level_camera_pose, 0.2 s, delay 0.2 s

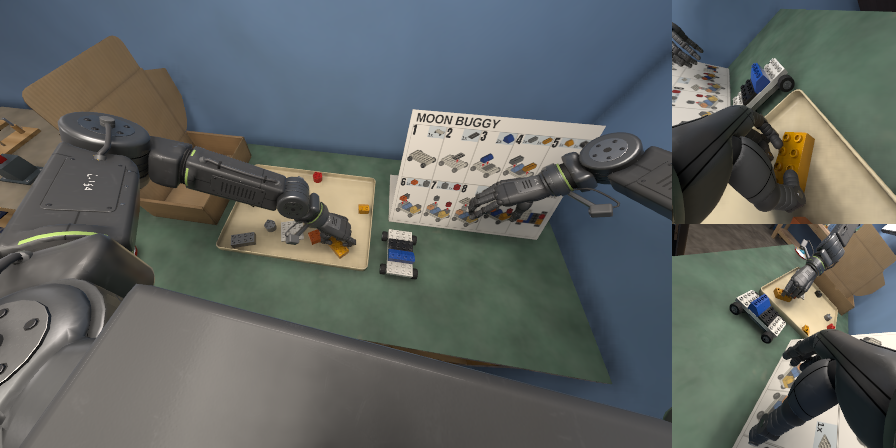R 374 448 291, 0 100 0, -99 0 12, 80, tips 13 -7 104, 18 85 106, 3 85 106, -11 86 102, -23 83 88. L 4 557 269, 0 100 0, -99 0 14, 16, tips 14 -19 90, 14 -59 91, 5 -37 59, -8 -34 53, -18 -33 48. Camera 577, 0 86 52, 100 0 0
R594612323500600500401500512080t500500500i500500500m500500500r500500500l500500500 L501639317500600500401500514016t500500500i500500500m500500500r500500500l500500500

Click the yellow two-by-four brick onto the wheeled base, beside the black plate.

Ri500501500l500502499 L505635318500600500400500508001t501496499i501503500m500500499r500499499l500499499
